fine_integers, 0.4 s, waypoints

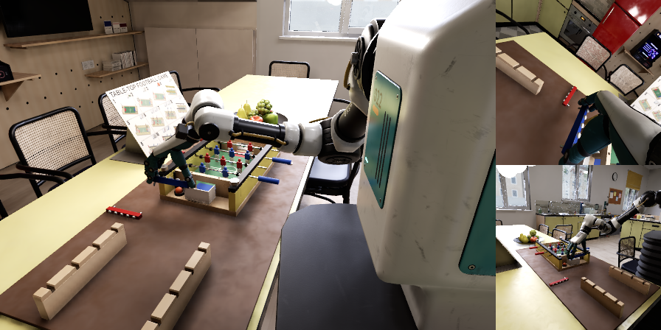R 458 -405 878, 1 5 -100, 99 -13 0, 96, tips 15 -15 122, 21 103 125, 4 110 124, -12 103 121, -28 102 104. Base. Camera 166 289 1286, 11 -89 -45, -99 -13 0
45826,-40545,87796,-23371,-20492,-636,9600,1468,-1452,12216,2121,10298,12509,398,11049,12412,-1234,10271,12143,-2776,10168,10376,0,0,0

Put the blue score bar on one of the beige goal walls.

40913,-48686,88660,-25298,-21733,5620,9600,1431,-1198,12300,2105,10665,12349,468,10680,12457,-1299,10260,12146,-2773,10172,10391,2,-12,1
